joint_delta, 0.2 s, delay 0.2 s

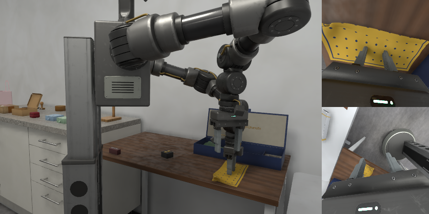R joints 104 33 -118 135 -68 -5 88, 381 -230 202, 0 0 -100, -99 -17 0, 60. L joints 76 0 -114 69 -63 -5 123, 515 40 13, 0 0 -100, 62 79 0, 44. Torso joints 805. Base. Camera 87 -941 420, 11 99 -12, 99 -10 2

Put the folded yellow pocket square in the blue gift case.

R500500500500500501500500 L499505501508501495503490 B500500500
